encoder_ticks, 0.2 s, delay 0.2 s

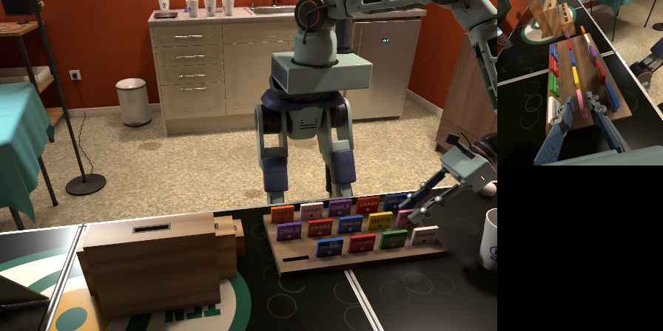R joints -38 72 -13 75 152 -64 142, 522 90 67, -2 -72 -70, -100 3 0, 30. Torso joints 373. Base. Camera 1135 -416 596, -85 15 -50, 18 98 -2
1610,2866,1900,2902,3781,1321,3668,30,373,0,0,2048

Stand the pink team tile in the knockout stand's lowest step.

1629,2877,1928,2894,3752,1321,3689,30,373,0,0,2048
